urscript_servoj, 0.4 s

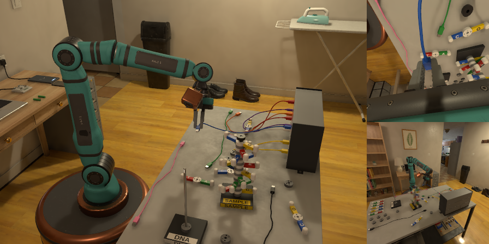R joints -18 -8 112 -25 81 106, 559 60 177, 5 -42 -91, 99 12 0, 15. Base. Camera 917 -1152 897, -29 82 -49, 95 32 -2
servoj([-0.3062, -0.1319, 1.9578, -0.4363, 1.4172, 1.8440])
rq_move(221)
set_base([0.000, 0.000, 0.0000])

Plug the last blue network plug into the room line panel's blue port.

servoj([-0.4221, -0.0773, 1.7394, -0.4247, 1.4356, 1.4929])
rq_move(255)
set_base([0.000, 0.000, -0.0002])
